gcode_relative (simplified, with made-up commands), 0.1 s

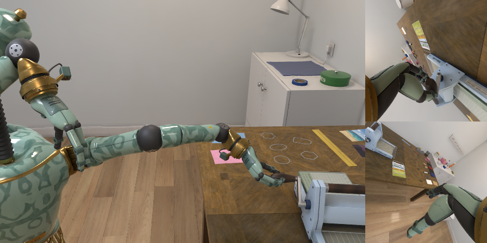R 326 43 1125, 0 0 -100, 100 0 0, 81, tips 13 -10 103, 18 89 104, 3 90 105. L 517 539 912, 62 68 -40, -67 72 18, 23, tips 13 -19 105, 18 -56 106, 3 -54 105. Camera 852 -207 1446, -62 66 -42, 73 68 0

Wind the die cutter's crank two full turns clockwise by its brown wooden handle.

T1 G91 G1 X-0.1 Y-0.4 Z-0.2
T2 G91 G1 X-0.1 Y0.1 Z0.3 A0.0 B0.0 C0.0 S27.9
T2 M100 (thumb) 0.4 1.9 0.2
T2 M100 (index) 0.0 -1.5 0.2
T2 M100 (middle) -0.1 -1.7 0.1
